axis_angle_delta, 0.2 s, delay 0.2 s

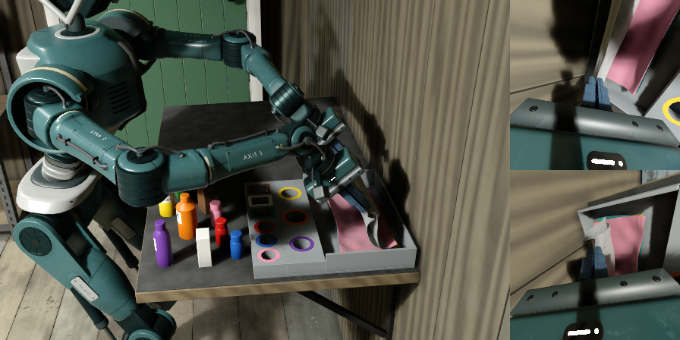R 678 -210 940, 64 15 -76, -74 -15 -66, 2. L 643 -24 942, 64 14 -75, -73 -16 -66, 2. Base. Camera 627 -1234 1608, -14 85 -50, 99 15 -3

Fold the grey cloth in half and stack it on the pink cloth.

right position: 2.2 0.5 2.6; rotation: -0.22 -0.97 -0.06 0.1; gripper: 0.0
left position: 2.1 0.5 2.6; rotation: 0.33 -0.94 0.06 0.1; gripper: 0.0
base: 0.0 0.0 0.0
